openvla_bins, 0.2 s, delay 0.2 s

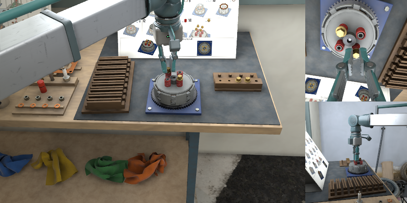R 45 -102 832, 5 75 66, -98 16 -11, 11. Base. Camera 581, -5 -75 -66

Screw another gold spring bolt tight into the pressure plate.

128 128 128 129 139 137 69 128 128 128
